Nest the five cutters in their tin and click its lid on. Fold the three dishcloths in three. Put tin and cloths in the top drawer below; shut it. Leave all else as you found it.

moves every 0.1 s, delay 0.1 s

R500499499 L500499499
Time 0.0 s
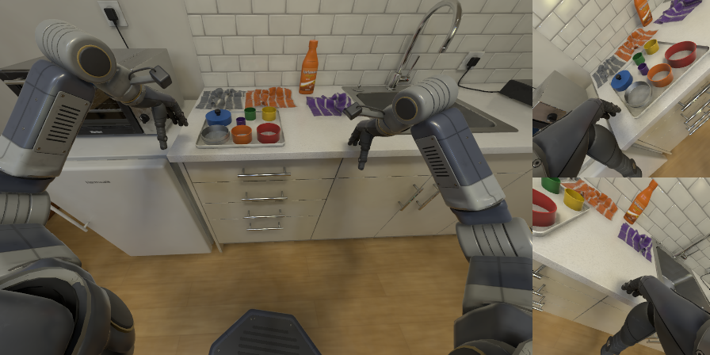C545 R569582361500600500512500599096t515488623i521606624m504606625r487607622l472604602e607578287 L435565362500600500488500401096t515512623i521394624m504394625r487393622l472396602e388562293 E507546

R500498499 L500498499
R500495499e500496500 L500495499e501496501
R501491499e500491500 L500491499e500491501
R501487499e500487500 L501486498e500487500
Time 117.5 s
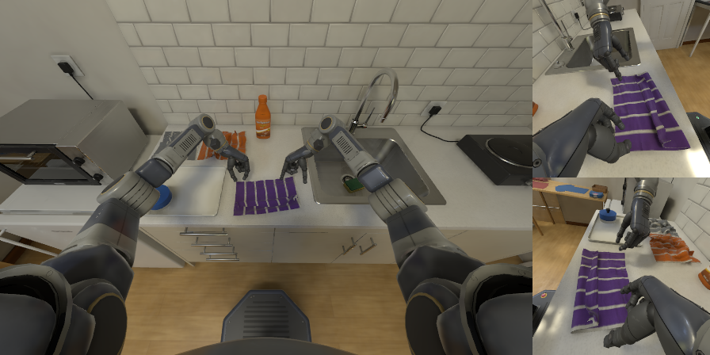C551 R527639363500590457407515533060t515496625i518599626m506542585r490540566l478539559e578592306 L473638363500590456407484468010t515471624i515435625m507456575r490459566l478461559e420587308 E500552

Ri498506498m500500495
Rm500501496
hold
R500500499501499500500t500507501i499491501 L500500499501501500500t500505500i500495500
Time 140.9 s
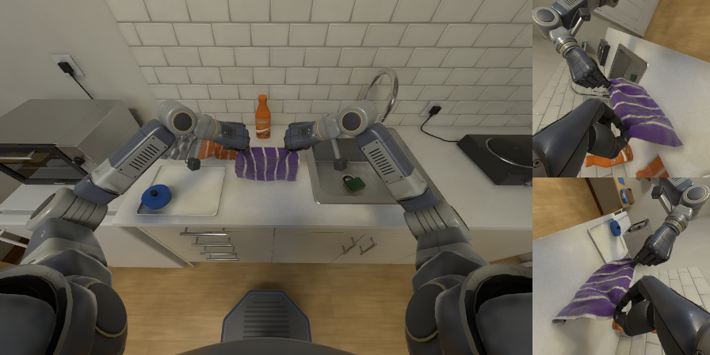C551 R523602365500585553400500500000t516540623i517554624m507545563r490543556l478542551e596594294 L477602365500585552400500500000t516460622i517445624m507455563r490457556l478459551e397583294 E500552

R501507478 L500507478
R501508478 L500507478
R500507478 L500507478
R500507478 L499507478
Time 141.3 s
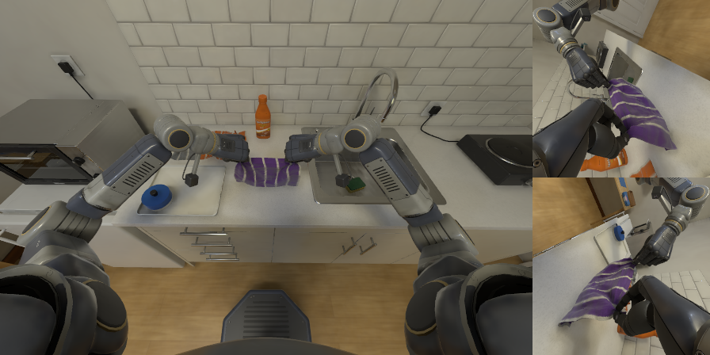C551 R523606355500585553400500500000t516540623i517554624m507545563r490543556l478542551e598598288 L477606355501585552400501500000t516460622i517445624m507455563r490457556l478459551e394587288 E500552

R500508478 L499507478
R500507478 L500507478
R500508479 L500509479
R501511481 L500511481e496506487
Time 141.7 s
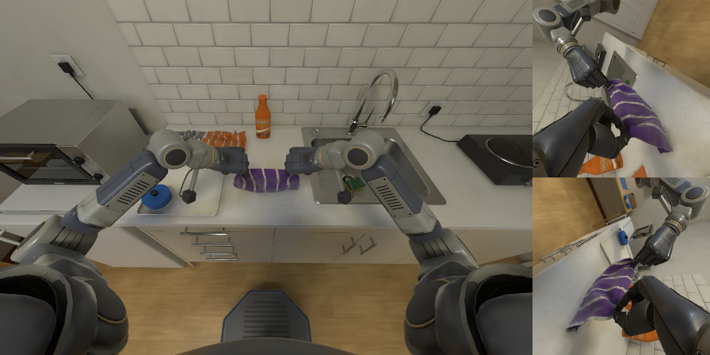C551 R523609346500585553400500500000t516540623i517554624m507545563r490543556l478542551e599604281 L477609346501585553400501500000t516460622i517445624m507455563r490457556l478459551e392591282 E500552

R501514483 L500513483
R500516485e499511482 L499516485
R500517485e499511481 L499518486
R500518486 L500518486
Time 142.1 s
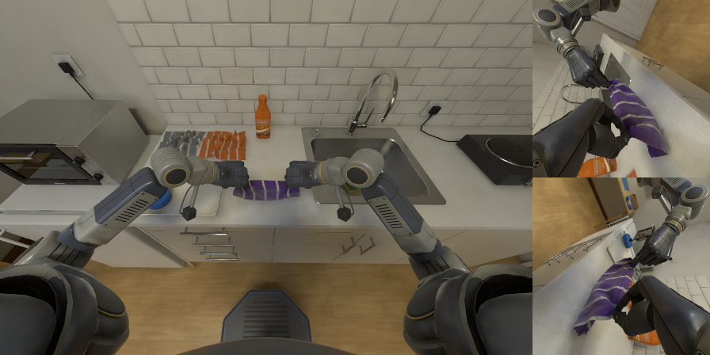C551 R523616339500585553400500500000t516540623i517554624m507545563r490543556l478542551e598609273 L477616339501585552400501500000t516460622i517445624m507455563r490457556l478459551e391596276 E500552

R500518486 L500517486
R501518486 L500517486
R501517486 L499518486
R500517486 L500518486
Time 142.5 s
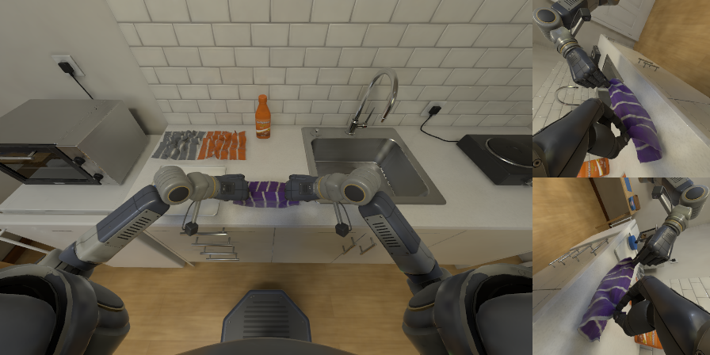C551 R523624333500585553400500500000t516540623i517554624m507545563r490543556l478542551e596615262 L477624333501585552400501500000t516460622i517445624m507455563r490457556l478459551e391601268 E500552

R500518486 L500517486
R500517487 L499516487
R500513490 L500513490
R501508493 L501509493
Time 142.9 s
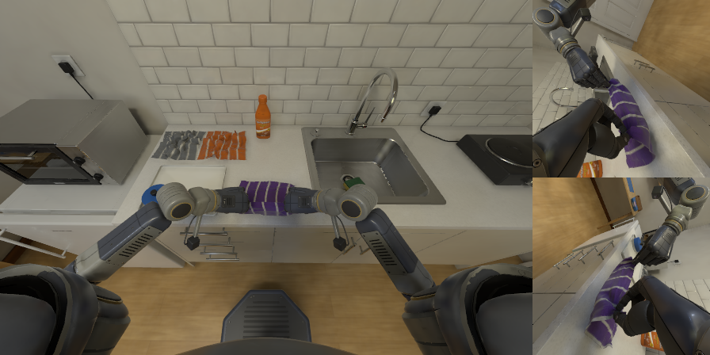C551 R523632328500585553400500500000t516540623i517554624m507545563r490543556l478542551e593620251 L477632328501585552400501500000t516460622i517445624m507455563r490457556l478459551e392605259 E500552

R501504496 L500504496
hold
hold
hold
R500500501499500500500 L500500501499500501500
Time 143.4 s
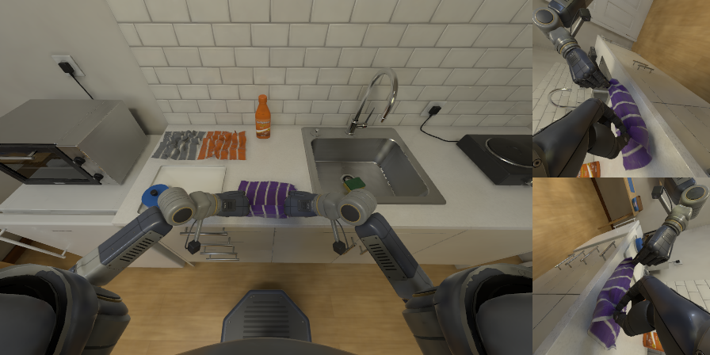C551 R523633327500585552400500500000t516540623i517554624m507545563r490543556l478542551e592620248 L477633327501585552400501500000t516460622i517445624m507455563r490457556l478459551e392606257 E500552

R500501504498500500500 L500501504498500501500
R501503508496500500500 L499503508496500500500
R501503511495500500500 L499503512495500500500
R501503512495500500500 L500504512494500500500
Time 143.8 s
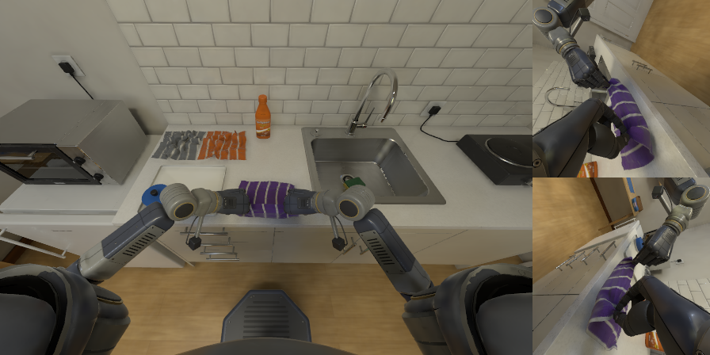C551 R523634328500586550400500500000t516540623i517554624m507545563r490543556l478542551e592620252 L477634328500587550400500500000t516460622i517445624m507455563r490457556l478459551e392606261 E500552

R501504512495500500500 L500504512494500500500
R501504511494500500500 L500503512495500500500
R500504511494500500500 L500504511494500500500
R500505510494500500500 L499506510494500500500
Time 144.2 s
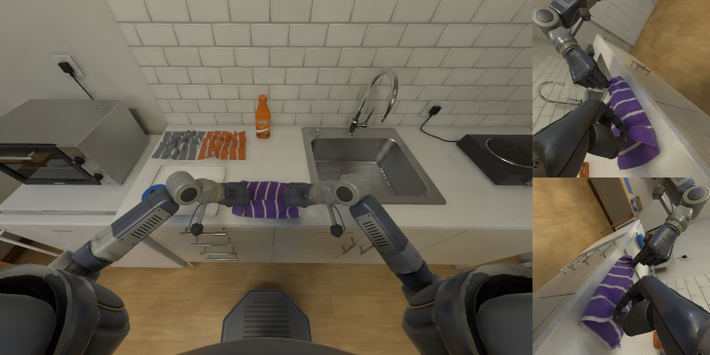C551 R523636334500591541400500500000t516540623i517554624m507545563r490543556l478542551e593618261 L477636334500591541400500501000t516460622i517445624m507455563r490457556l478459551e393604268 E500552

R501506510493500500500 L499506510494500500500
R501507510493500500500 L500507510493500500500
R500508510493500500500 L500508510492500500500
R500509509493500500500 L500508509493500500500
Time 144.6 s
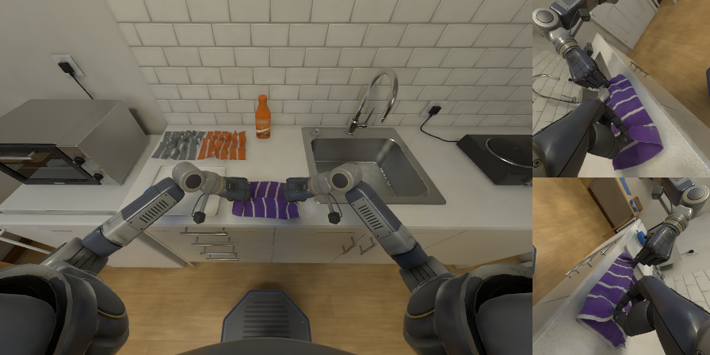C551 R523639339500595531400500500000t516540623i517554624m507545563r490543556l478542551e594614269 L477639339500595531400500501000t516460622i517445624m507455563r490457556l478459551e395602275 E500552

R501509508493500500500 L500508508493500500500
R501509506493500500500 L499509506493500501500
R501510504494500500500 L499511505494500501500
R501511503494501500500 L499511503494499500500
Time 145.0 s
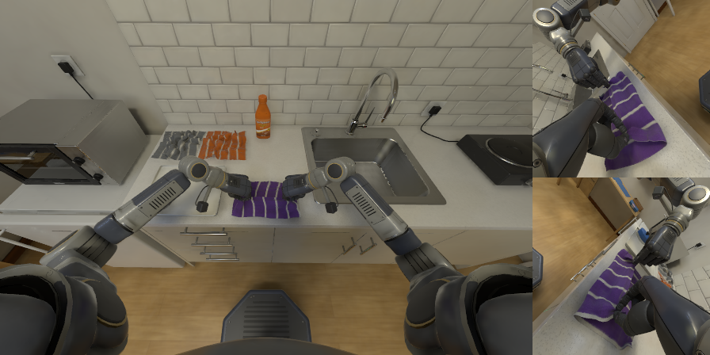C551 R523644342500598520400500500000t516540623i517554624m507545563r490543556l478542551e593612276 L477644342500598520400500501000t516460622i517445624m507455563r490457556l478459551e398601281 E500552

R501511503494501500500 L500511502494499500500
R501508502496500500500 L500509502496500500500e504497507
R501506501497500499500 L499506501497500500500
hold
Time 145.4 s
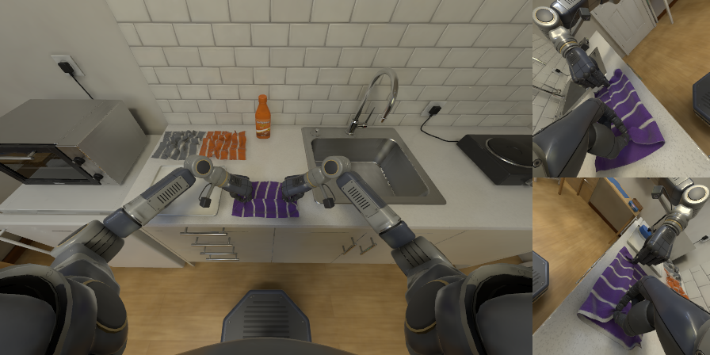C551 R523649344499599512400499500000t516540623i517554624m507545563r490543556l478542551e592611278 L477649344500599511400500500000t516460622i517445624m507455563r490457556l478459551e400601284 E500552

R501500499500500500500
hold
hold
R501500499 L500500499i503522489
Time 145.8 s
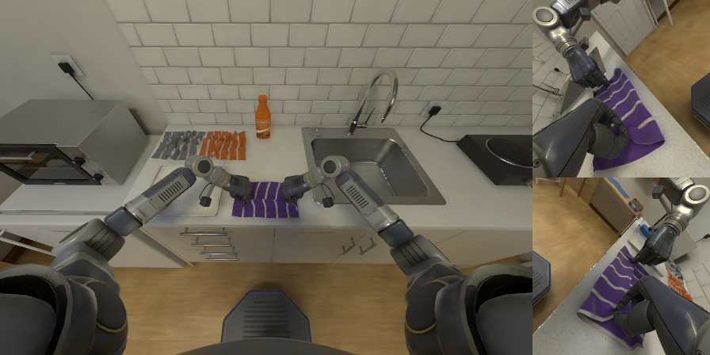C551 R523650344500599510400500500000t516540623i517554624m507545563r490543556l478542551e591611279 L477650344500600510400500500000t516460622i517445624m507455563r490457556l478459551e401601284 E500552

R501501499t501514494i502486494m500500502r500499502l500499501 L499501499t501487495i502514494m500500502r500501501l500501501
R502501499t500497500i500502500m500499503r500498506l501498503 L498501500t499504500i499498500m499502507r500501504l501502506
R502501499t500485501i499514501m500499509l501498507 L498501500t499515502i498486502m499503509r501504507l501502505
R503501499t499483502i498517502l501499504 L498500499t499518502i497484501m500502506r500502508
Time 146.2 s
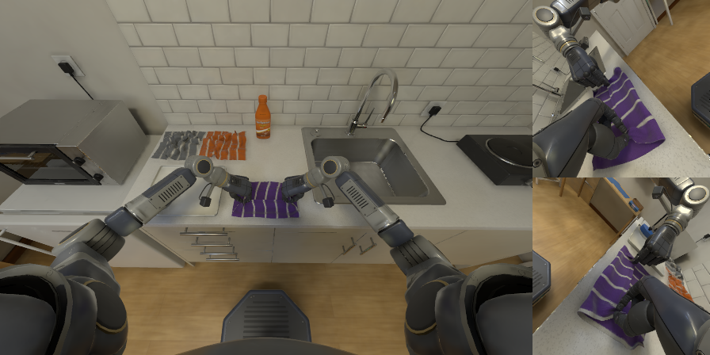C551 R523650344500599510400500500000t516539623i516555624m507545565r490541559l478541552e591611279 L477650344500600510400500500000t516460622i518444624m507455566r490458558l478460553e401601284 E500552

R503500499r500498503 L498500498m500501504r500501505l500500502
R503499499i499505500m499499503r500499503l500500502 L498499498t499506500i499496500m500500502r500500502
R502499499t500499500m499500502l500499502 L498499499t500501500r500500501l500500502
R502499499i500499500m500500502l500500502 L497499500m500499501r500500501
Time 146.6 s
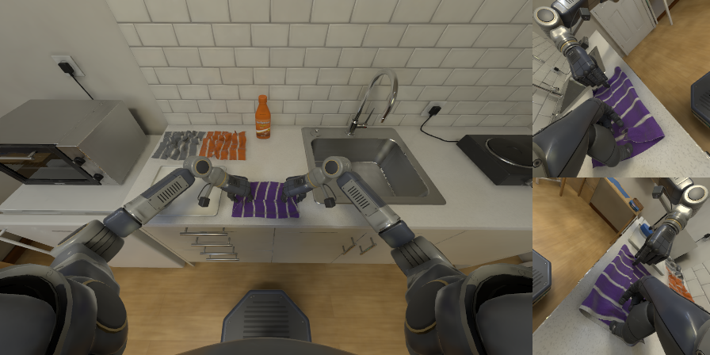C551 R525650344500599510400500500019t515523625i515571625m506543573r490539564l479539558e592611278 L476650344500600510400500500019t515477624i515429625m506458573r490460565l478461557e400601284 E500552

R503499499r500501501l500500502 L497499499m500499501l501500502
R503499500 L497499499m500499501
R503499499 L498500499
R503499499 L498499499
